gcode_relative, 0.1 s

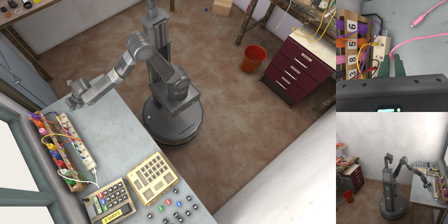R -129 -620 86, -21 -53 -82, -22 84 -49, 10. Base. Camera 617 -469 1155, -34 23 -91, 60 80 -2

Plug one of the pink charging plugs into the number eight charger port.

G91 G1 X11.2 Y-1.8 Z0.2 A2.1 B6.6 C7.4 S0.2
